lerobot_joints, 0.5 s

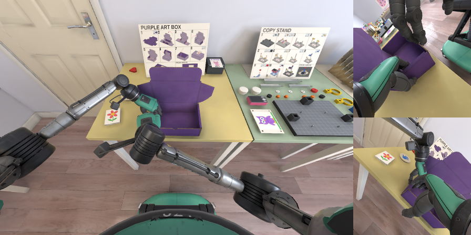R joints 30 5 -64 121 -14 -95 48, 374 113 871, 17 5 -98, 95 26 17, 80, tips 15 -1 124, 21 94 125, 4 94 125, -12 95 122, -28 96 107. L joints 56 36 -54 79 92 -77 -73, 504 124 788, -1 -1 -100, 17 98 -1, 4, tips 16 -42 122, 21 -62 125, 5 -60 124, -12 -58 121, -27 -60 109. Torso joints 235. Base. Head 0 45. Camera 138 1 1278, 61 0 -80, 0 -100 0
{"right_j1.pos": 29.9, "right_j2.pos": 4.6, "right_j3.pos": -64.1, "right_j4.pos": 120.5, "right_j5.pos": -13.7, "right_j6.pos": -95.0, "right_j7.pos": 47.9, "right_grip.pos": 83, "right_thumb_x.pos": 14.8, "right_thumb_y.pos": -0.8, "right_thumb_z.pos": 124.1, "right_index_x.pos": 20.8, "right_index_y.pos": 93.7, "right_index_z.pos": 125.1, "right_middle_x.pos": 4.0, "right_middle_y.pos": 94.1, "right_middle_z.pos": 125.2, "right_ring_x.pos": -12.5, "right_ring_y.pos": 94.9, "right_ring_z.pos": 121.6, "right_little_x.pos": -27.5, "right_little_y.pos": 95.8, "right_little_z.pos": 106.7, "left_j1.pos": 55.7, "left_j2.pos": 36.5, "left_j3.pos": -54.2, "left_j4.pos": 78.5, "left_j5.pos": 92.2, "left_j6.pos": -77.4, "left_j7.pos": -72.6, "left_grip.pos": 4, "left_thumb_x.pos": 16.2, "left_thumb_y.pos": -42.4, "left_thumb_z.pos": 121.9, "left_index_x.pos": 21.4, "left_index_y.pos": -61.8, "left_index_z.pos": 124.7, "left_middle_x.pos": 4.7, "left_middle_y.pos": -60.4, "left_middle_z.pos": 124.2, "left_ring_x.pos": -12.2, "left_ring_y.pos": -58.2, "left_ring_z.pos": 120.9, "left_little_x.pos": -27.5, "left_little_y.pos": -59.8, "left_little_z.pos": 109.3, "t1.pos": 234.7, "forward.pos": 0.0, "left.pos": 0.0, "turn_left.pos": 0.0, "pan.pos": 0.1, "tilt.pos": 45.0}

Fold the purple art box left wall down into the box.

{"right_j1.pos": 29.7, "right_j2.pos": 2.8, "right_j3.pos": -65.4, "right_j4.pos": 119.1, "right_j5.pos": -16.0, "right_j6.pos": -96.0, "right_j7.pos": 49.5, "right_grip.pos": 83, "right_thumb_x.pos": 15.0, "right_thumb_y.pos": -0.8, "right_thumb_z.pos": 123.9, "right_index_x.pos": 20.3, "right_index_y.pos": 93.9, "right_index_z.pos": 124.9, "right_middle_x.pos": 4.1, "right_middle_y.pos": 94.3, "right_middle_z.pos": 125.2, "right_ring_x.pos": -12.5, "right_ring_y.pos": 95.1, "right_ring_z.pos": 121.6, "right_little_x.pos": -27.3, "right_little_y.pos": 95.7, "right_little_z.pos": 107.2, "left_j1.pos": 55.6, "left_j2.pos": 36.4, "left_j3.pos": -54.3, "left_j4.pos": 78.5, "left_j5.pos": 92.1, "left_j6.pos": -77.4, "left_j7.pos": -72.6, "left_grip.pos": 0, "left_thumb_x.pos": 21.2, "left_thumb_y.pos": -64.3, "left_thumb_z.pos": 111.9, "left_index_x.pos": 20.4, "left_index_y.pos": -43.8, "left_index_z.pos": 117.7, "left_middle_x.pos": 4.7, "left_middle_y.pos": -56.7, "left_middle_z.pos": 122.3, "left_ring_x.pos": -12.2, "left_ring_y.pos": -55.1, "left_ring_z.pos": 119.9, "left_little_x.pos": -27.4, "left_little_y.pos": -59.7, "left_little_z.pos": 109.3, "t1.pos": 234.7, "forward.pos": 0.0, "left.pos": 0.0, "turn_left.pos": 0.0, "pan.pos": 0.1, "tilt.pos": 45.0}
